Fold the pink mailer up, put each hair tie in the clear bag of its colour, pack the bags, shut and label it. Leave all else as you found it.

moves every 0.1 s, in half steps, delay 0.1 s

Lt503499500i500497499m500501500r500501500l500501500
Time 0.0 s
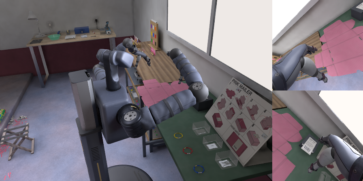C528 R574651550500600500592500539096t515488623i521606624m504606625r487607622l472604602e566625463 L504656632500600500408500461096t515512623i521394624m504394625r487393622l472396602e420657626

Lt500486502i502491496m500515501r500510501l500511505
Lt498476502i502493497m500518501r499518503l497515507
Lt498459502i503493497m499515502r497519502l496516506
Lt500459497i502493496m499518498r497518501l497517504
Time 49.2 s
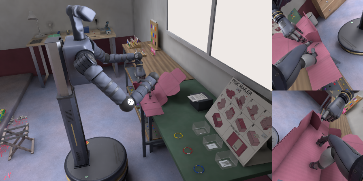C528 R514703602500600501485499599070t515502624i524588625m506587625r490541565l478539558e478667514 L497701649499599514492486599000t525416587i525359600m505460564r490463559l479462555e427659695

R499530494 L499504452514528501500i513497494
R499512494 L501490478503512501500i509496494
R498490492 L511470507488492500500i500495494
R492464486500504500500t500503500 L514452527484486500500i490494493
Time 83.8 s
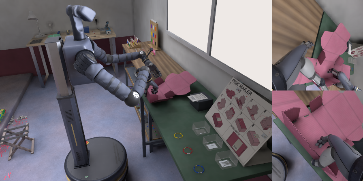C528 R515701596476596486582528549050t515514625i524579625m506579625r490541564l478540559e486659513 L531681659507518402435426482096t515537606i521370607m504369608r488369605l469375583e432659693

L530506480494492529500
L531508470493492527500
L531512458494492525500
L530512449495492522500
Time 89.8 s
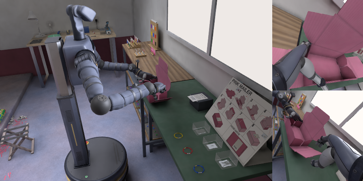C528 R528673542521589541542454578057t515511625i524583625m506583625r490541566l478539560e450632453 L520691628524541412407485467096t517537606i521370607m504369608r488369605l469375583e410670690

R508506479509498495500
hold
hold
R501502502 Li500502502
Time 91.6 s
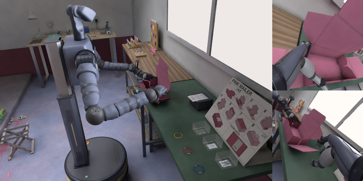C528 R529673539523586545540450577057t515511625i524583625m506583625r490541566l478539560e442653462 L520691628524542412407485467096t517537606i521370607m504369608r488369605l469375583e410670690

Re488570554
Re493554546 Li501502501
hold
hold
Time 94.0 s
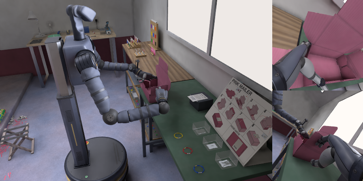C528 R528685565499565576500424565055t515512625i524582625m506582625r490541566l478539560e457676498 L520691628524542412407485467096t516537606i521371607m504369608r488369605l469375583e410670689

R497504546495484499500 Lt485496501
R496508544493486500500
R496512544490486499500 Li500502501
R498516543485488498500i500501501 Lt484495501
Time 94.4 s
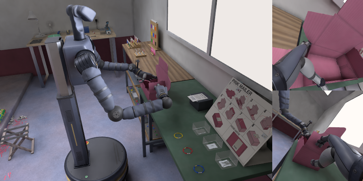C528 R527686574490568573491426567054t515512625i524580625m506582625r490541566l478539560e464675503 L520691628524542412407485467096t516537606i522371607m504369608r488369605l469375583e410670690

R498514539476492496500
R498512532469496495500
R499510526464500494500 Li500501502
R500510523463500492500
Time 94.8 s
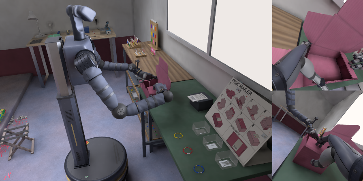C528 R526688581489580558485440579055t515512625i524582626m506582625r490541566l478539560e468672504 L520691628524542412407485467096t516537606i521371607m504369608r488369605l469375583e410670690

R500510519463500492500 Lt484495502i500501502
R501510513464500494500i500500499m500500501
R500516507475500497500
hold
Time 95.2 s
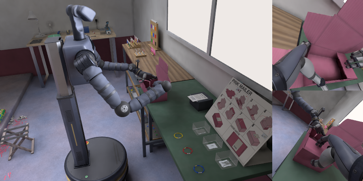C528 R526688583494593537483463591055t515512625i524582625m507582624r490541566l478539560e473668503 L520691628524542412407485467096t516536607i520369607m504369608r488369605l469375583e410670690

Li502503502
R501522502m499500503
Rt500504500i500496501m500497503 Lt484496500
R503524501491500501500i500495501m500496502
R503526498488500500500t500505500 Lt484497500i502503501
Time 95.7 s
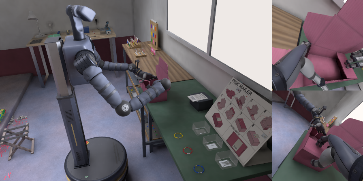C528 R527688583495593536482464592052t515514625i524581626m507581624r490541566l478539560e473668503 L520691628524541412407485467096t516536606i520370607m504369608r488369605l469375583e410670690

R505528497487500501500t500504500i500495500m499496501
R507510496490500499500t500504500i500500499m500501500 Lt484496501i502502501
R506506494492502498500t500504500
R506508494492502498500t500504500
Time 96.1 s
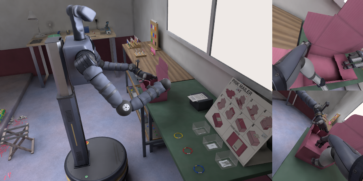C528 R527691582495596529482470594046t515518625i524579625m507580626r490541566l478539560e474668503 L520691628524541412407485467096t516537606i522371607m504369608r488369605l469375583e410670689

R507508496490500499500t500504500i499500500
R509508495491500501500t500504500 Li501501501
R509506495493500500500t500504500m499499500
R507506496492500498500t500504500i500499500
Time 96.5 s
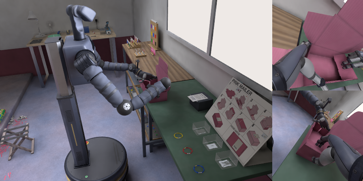C528 R528693581495597523483476596044t515523625i524581625m507582625r490541566l478539560e475666503 L520691628524541412407485467096t516537606i522371607m504369608r488369605l469375583e410670689

R505508497492500498500t500504500i500499500
R503508498493500500500t500504500i500500501 Li500501502
R506508499493500500500t500504500i500500501
R506508499493500500500t500504500i500499500
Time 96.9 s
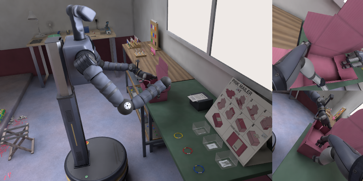C528 R529694580496598518482482597039t515527625i524582626m506582626r490541566l478539560e477665503 L520691628524541412407485467096t516536606i521369607m504369608r488369605l469375583e410670689

R504506500492500498500t500504500i500500499m500499500
R504506500492500498500i500501500
R505506501492500498500t499503500i500501500 Li501503501
R504508502493500500500t499504500
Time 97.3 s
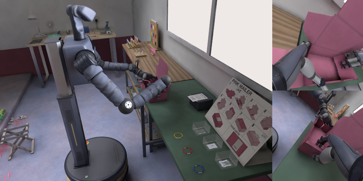C528 R529694580498599512482487598036t516532625i524583626m506582625r490541566l478539560e478664504 L520691628524542412407485467096t516536606i521369607m504369608r488369605l469375583e410670689

R504508502493500500500m500499500
R504508502493500500500t500500499 Li501503502
Rt501506497i499496499m500496499r500500499l501500499
Ri499496500l501501498
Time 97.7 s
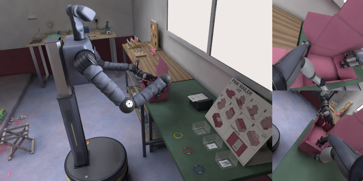C528 R529695580499600508482492598034t515533624i524583625m506582625r490541566l478539560e479664505 L520691628524541412407485467096t516536606i521370607m504369608r488369605l469375583e410670689

Rm500496499r500500498 Li501502502
Rt500506498
Rt500507499i500497500m500496500r500500498l500500499
Rt500508498l500500499
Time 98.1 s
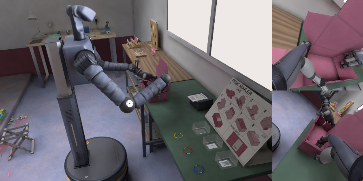C528 R530695580499600507482493598030t515535623i523580626m506580625r490541564l479540558e479664505 L520691628524542412407485467096t516536606i521370607m504369608r488369605l469375583e410670689

R502504499503502501500t500509498i500497500m500496500l500500499 Lt484496500
R503500498505502501500t500510497i500496500m500495499r500500499l500500499
R502498499508500502500t500511497i500495500m499494499
R503498501511500503500t501511496i500495499m499493498r500500499l500500499
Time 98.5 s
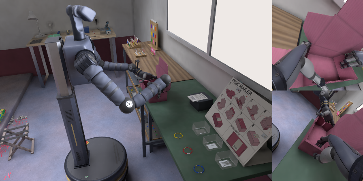C528 R530695579498600510482490598026t515537623i524578626m507578625r490541562l479540556e478664504 L520691628524542412407485467096t516537606i521370607m504369608r488369605l469375583e410670689

R503496501511500503500t501512496i500495499m500493499 Lt484496501
R503496501509500504500t501514495i500495499m500494499r500500499
Rt501515495
R502498503503500501500t501516494i499495499m500494498l500501499 Lt484496501
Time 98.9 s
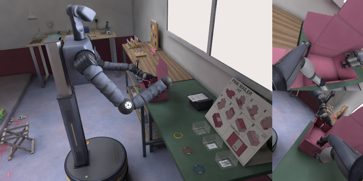C528 R530694579496599516483483597019t516539623i524574625m506574625r490541561l479540556e477665503 L520691628524542412407485467096t516537606i521370607m504369608r488369605l469375583e410670689

Rt501516494i499495499m500493498r500500499
Rt501517493i499494499m500493498
Rt501518493m500493499 Li501502501
Rt501519492i500495499r499501499l501500499
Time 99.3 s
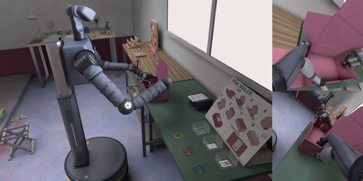C528 R530694579497598517483483597015t515541623i523571624m506572624r490541561l478541555e477665503 L520691628524542412407485467096t516537606i521370607m504369608r488369605l469375583e409670690

R501498506500500500500t502521491i500494499m500493498
R500500507497500499500t502522491i500493499m500492498
R500500507495500499500t502523490i499492499m499491497r500500499
R501502509493500500500t502524489m499490497l500500499
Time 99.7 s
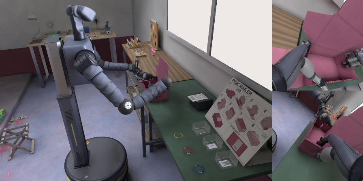C528 R530695579497599515483485597014t515542623i524571625m506571624r490542560l479541554e477665503 L520691628524542412407485467096t516537606i522370606m504369608r488369605l469375583e410670690

R501502509493498500500t503526488i499491498m499489497 Li500502502
R500504507495498499500t503527487r500501499
R498504508495500499500t503528486i499490498 Li500503503
R498506508493500500500t504530485m500489496
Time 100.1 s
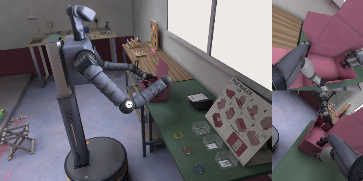C528 R530695579498599511482489598014t515541624i523570625m506571624r490542559l478541553e478664504 L520691628524542412407485467096t516536606i521369606m504369608r488369605l469375583e410670689

R500506507493500500500
R500506507t504532483i499489497m500488496r500500499l500501499
Li502504503
Rt504534482i499488497m500487496
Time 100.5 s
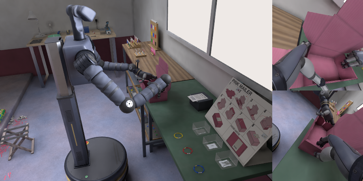C528 R530695579499600508482492598013t515541624i523570624m506570624r490542558l478541552e479664504 L520691628525542412407485467096t516536606i520370607m504369608r488369605l469375583e410670689

Rt505535481r500500499
R499506505501500502500t505535480 Lt483496500
R500504504505500501500t505536479i499487496m499486495r500501499
R499502503508498502500t505537478i499486496m499485495l500500499 Li502504503
R499500503508498502500
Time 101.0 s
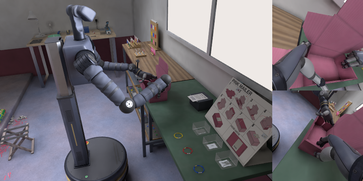C528 R530695579498599510483489598013t515542624i523570624m506570624r490543557l478542552e478664504 L520691628525541412407485467096t516537606i521370607m504369608r488369605l469375583e409670689

R501498502508500502500t505538477m500484494r500500499
R501496502508500502500e498500492
R502496503508500502500
Li501504502
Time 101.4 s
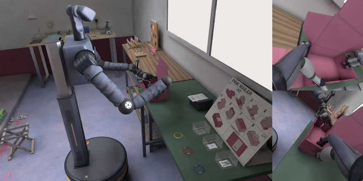C528 R530694579497599516482484597012t515543623i524570624m506570624r490543556l478542551e477665503 L520691628525541412407485467096t516537606i522370607m504369608r488369605l469375583e409670690

hold
hold
hold
R500498507497500499500 Lt484495501i500502502
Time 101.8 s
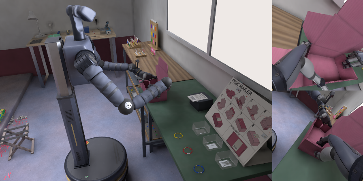C528 R530695579497598517483483597012t515543623i524570624m506570624r490543556l478542551e477665503 L520691628525542412407485467096t516537606i522371607m504369608r488369605l469375583e409670690

R500500507495500499500
R500500507496500500500
R500502507496498500500
R500502507493498500500
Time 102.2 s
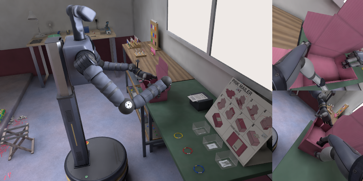C528 R530695579498599513482487598012t515543623i524570624m506570624r490543556l478542551e478664503 L520691628525542412407485467096t516537606i521370607m504369608r488369605l469375583e409670690

R501504509493500500500
R501506509493500500500
R500506507493500500500
Lt484495502
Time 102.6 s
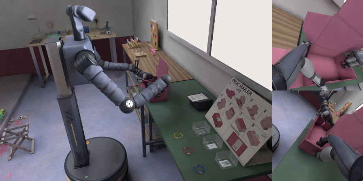C528 R530695579498600508483492598012t515542624i524569624m507570624r490543556l478542551e479663504 L520691628524542412407485467096t516537606i520370607m504369608r488369605l469375583e410670690

hold
Li502503503
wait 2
R499504505503498501500
R499502503505498501500
R499500503508500502500
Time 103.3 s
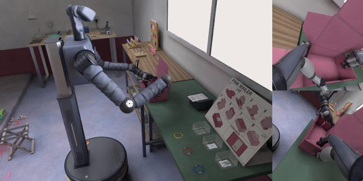C528 R530695579498599511482489598012t515542624i524569624m506570624r490543556l478542551e479664503 L520691628525541412407485467096t516536606i521370607m504369608r488369605l469375583e409670690

R499500503508500502500
R502498503508500502500 Lt483495501i502504502
R502496503508500502500
hold
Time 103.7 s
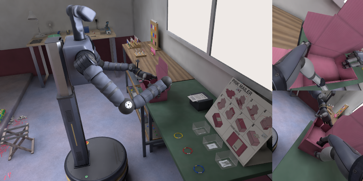C528 R530695579497599516483484597011t515543623i524569624m506570624r490543556l478542551e477664503 L520691628525542412407485467096t516536606i521371607m504369608r488369605l469375583e409670690

R500496504503500501500
R500496504503500501500
hold
hold
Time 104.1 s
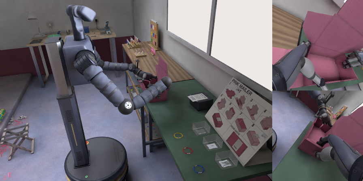C528 R530694579497599517482483597011t515543623i524569624m506569624r490543556l478542551e477665502 L520691628524542412407485467096t516536606i522371607m504369608r488369605l469375583e409670690

Li501502502
Lt483495501
R502498503505500501500 Li500502502
R502496503511500503500
R502496503514500503500
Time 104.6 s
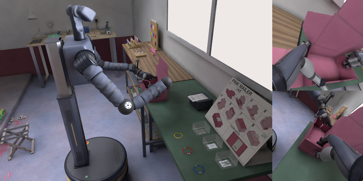C528 R530694579497598520482480596011t515543623i524569624m506569624r490543557l478542551e476665502 L520691628524541412407485467096t516537606i521370607m504369608r488369605l469375583e409670690

R504496502514500503500
R502496503515500505500
R502496503515500505500 Li501504503
R503496505516500504500
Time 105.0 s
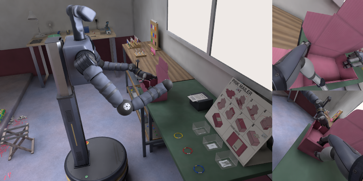C528 R530694578495596528483472594010t515544623i524568624m506569624r490543557l478542551e475666502 L520691628524541412407485467096t516537606i521370606m504369608r488369605l469375583e409670690

R503494505516500504500
R501494506515500505500
R501496506514500503500t505534479i498487496m499486495
R501496506511500503500
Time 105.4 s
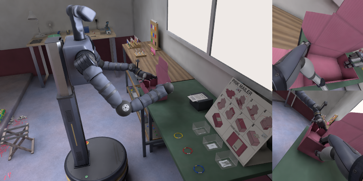C528 R530694578493592538484462591004t515547622i523566624m506567624r490543556l478542551e473668502 L520691629525541412407485467096t516537606i520370606m504369608r488369605l469375583e409670690

Li502504504
hold
hold
R502506511495498499500t504531482i499487496m499487494 Li502506504
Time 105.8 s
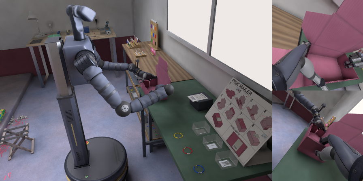C528 R530694578493592539484460590004t515547622i523566624m506567624r490543556l478542551e473668502 L520691629525541412407485467096t516537606i521369607m504369608r488369605l469375583e409670690

R502514515485498498500t503525487i500491497m500490495
R500516516479500496500t502521490i500493498m500492497 Li502506504
R497516518479500496500t502519492i500495499m500494498
R495524519480498498500t501517492i499497499m500495498 Li503506504
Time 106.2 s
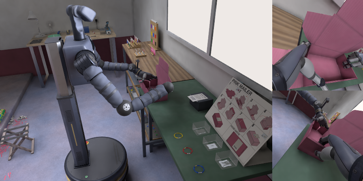C528 R531695578496596527483473595004t515546623i524566624m506567624r490542554l478542551e475666503 L520691628525542413407485466096t516536606i520370607m504369608r488369605l469375583e409670690

R497532518481496500500t502517492
R495540519481496500500t502516493i499497499m500495498 L499522494
R494544517482498501500t502515493m500496498 Li504506504
R494536517t501514494i499497500
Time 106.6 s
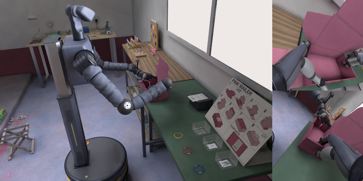C528 R531695579500598518482482597005t516546623i523566624m507567624r491541553l478542551e477665503 L519691629525541412407485466096t516536606i520370606m504369608r488369605l469375583e410670690

R493526516i499498500r499502503
R493514516m499496499 Li504506505
R493506516t501513494 Li504506505
R493504516 Lt483495500
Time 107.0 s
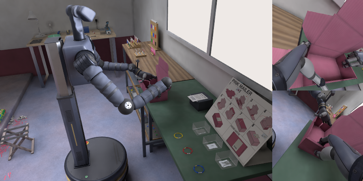C528 R531695579499599516483484597006t515545623i523566624m506566624r490542553l478542551e477665503 L520691629525541413407484466096t516537606i521370607m504369608r488369605l469375583e409670690

Rm500497499 L499520491
Rt502516494
R497506511t502516493i501500500m500499500
R497508511 Lt483494502
R499516510
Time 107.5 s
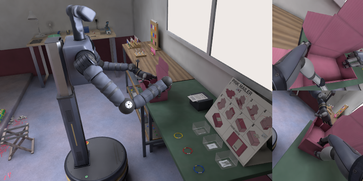C528 R531695579498599515482485597006t515544624i523565624m506566624r490543554l478542551e478664503 L520691629525541413407484466096t515537605i522371607m504369608r488369605l469375583e409671689

R501524509499496503500m500498499
R500532507t502515494i499499500 Li502505504
R501540506499498505500
R500546504497498507500 L500522493
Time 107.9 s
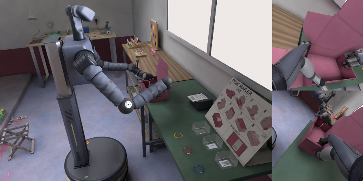C528 R531695579500599517480483597006t516545623i523566624m506566624r490543554l478542551e478664504 L519691629525541413407485466096t515536606i521370607m504369608r488369605l469375583e409670689

R500552504 Li503506504
R501558506
R501562506492500510500
R500564504 Li504506504
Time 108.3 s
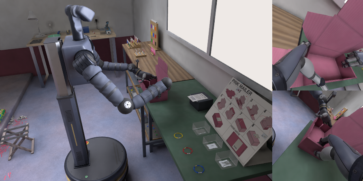C528 R531695579502598518479483596006t517545623i523566624m506566624r490543554l478542551e477665504 L519691629525541412407485466096t515536607i520370607m504369608r488369605l469375583e410670689

hold
Lt483496500
hold
Lt483496500
hold
R498562504t500512495
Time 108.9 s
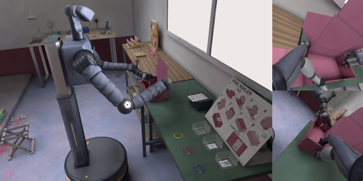C528 R532696579503598518479483596006t517545623i523566624m506566624r490543555l478542551e477665504 L519691629525541413407485466096t515536606i520371607m504369608r488369604l469375583e409670689

R498554504t500505498m500499500 Li505505504
R498542504489500513500t500499500i500501500m500501500r500500499
R498532504t500498500i500502500m500502500r499500500 L512514504499506503500t483496501
R499520505t500498500i500504500m500504500r500500501 L521504523496506512500
R499508503t500497499i500505500m500505500r500500501 L522496540493504516500
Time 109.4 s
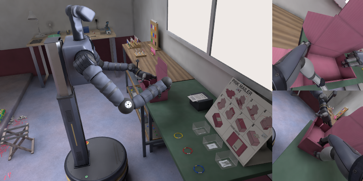C528 R531695580501599516479484597010t516542624i523567624m506567624r490543553l478542551e478664504 L520691630523541412408480467096t511536606i524374609m504369608r488369604l469375583e412669691

R500498504t500482500i500511501m500511501r500499506l501499503 L516490554495502515500t491497500i501500500
R500476507490500503500t499472500i501517501m500517501 L502490566496502509500t497498500i497497497
R497454511484500500500t499477501i501513501m500512501r500499507l501498506 L491490575498500504500t506501500i496495497
R494446513483500499500i501505500m500505500r501497505 L480490575500502500500t513503500i496496497
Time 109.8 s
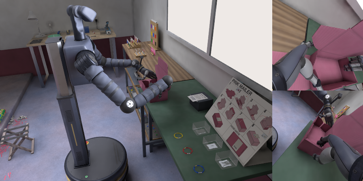C528 R532692581498599511480489597044t516522624i523581626m506581625r490541559l478541554e481662505 L522689642518540410410470469096t501533607i524374609m504369608r488369604l469375583e412663697

R493448520485502498500i500497500m500497500r500499506l500500503 L470492574505504497500t513503499
R489458539489504497500i500495500m500495500l500500502 L458486567512508493500t509502499
R484468559493508500500 L445480556517514490500
R479488571497508499500 L440476540521518488500
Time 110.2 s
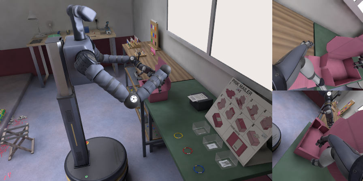C528 R529681589499600501483499599050t515514625i524580626m506580625r490540565l478539558e486658511 L513686659515546413407476472096t515536606i521371607m504369608r488369604l469375583e403656704

R480510572500506500500r500500501l501500501 L445478528524520486500
R488514549500504500500 L459480517525520483500
R494508517 L473482509525520483500
L479484503525518483500
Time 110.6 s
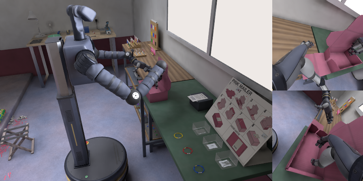C528 R526682600500600500486500599050t515514625i524579626m506579625r490540566l479539559e487659518 L503681664509560421402493483096t515536606i521371607m504369608r488369604l469375583e396649709

R501502497 L478484502526518482500
L479482503526518482500
L479484503525518483500
L479484503525518483500
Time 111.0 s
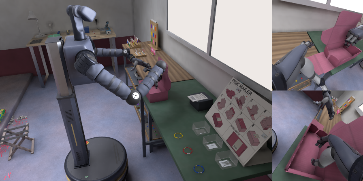C528 R527682599500600500486500599050t515514625i524579626m506579625r490540566l479539559e487659518 L499678665509572431400507495096t515536606i521371607m504369608r488369604l469375583e392644711

L478484502525518483500
L487490501516512488500
L496496500
L500500500500502500500
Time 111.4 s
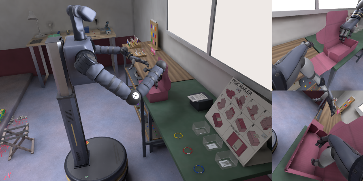C528 R526682599500600500486500599050t515514625i524579626m506579625r490540566l479539559e487659518 L496676666510580441402518507096t515536606i521371607m504369608r488369604l469375583e389640712

hold
hold
hold
hold
L497500499
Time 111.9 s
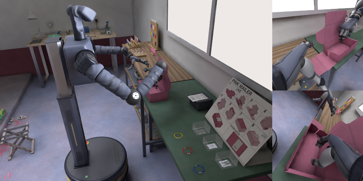C528 R527682599500600500486500599050t515514625i524579626m506579625r490540566l479539559e487659518 L496676666510580441402517508096t515536606i521371607m504369608r488369604l469375583e389641712

R497498499
R497498499 L497498499
hold
hold
